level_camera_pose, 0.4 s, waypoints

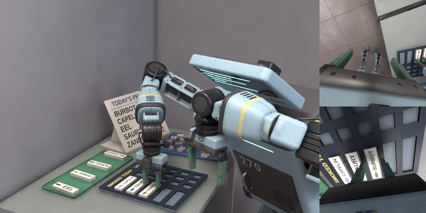R -28 695 1333, 0 100 0, 88 0 -48, 44. L 134 492 1005, 0 100 0, -57 0 82, 110. Base. Camera 741, 0 28 96, 100 0 0
R493674583500600500588500452044 L533623501500600500443500582110 B500500500

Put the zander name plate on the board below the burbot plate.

R486667597499600501597501475046
